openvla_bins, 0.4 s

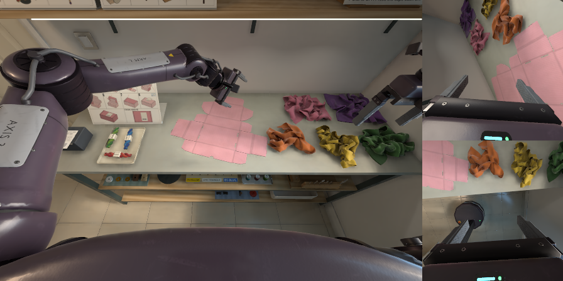R 458 -54 413, 0 58 82, 100 0 0, 110. L 106 -202 648, 60 6 80, -50 80 32, 110. Base. Head 0 54. Camera 1561, 0 -58 -82

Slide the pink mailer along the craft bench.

128 128 128 128 128 128 255 94 125 164 68 113 6 255 128 128 128 128 128
